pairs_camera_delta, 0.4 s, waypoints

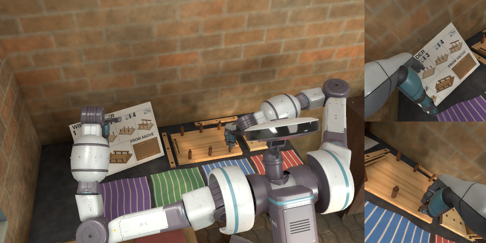R 252 117 1716, 0 78 63, -22 -62 76, 6, tips 22 45 153, 30 71 154, 6 73 155. L -355 75 1513, 1 77 63, 22 62 -76, 119, tips 21 14 152, 30 -130 154, 6 -130 154. Base. Camera 1261, -1 -77 -63

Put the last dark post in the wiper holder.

R: position x=+0 y=+1 z=-3 grip=-6 thumb thumb_x=+0 thumb_y=+11 thumb_z=-3 index index_x=+0 index_y=-5 index_z=-2 middle middle_x=+1 middle_y=-6 middle_z=-2 | L: position x=+0 y=+0 z=+0
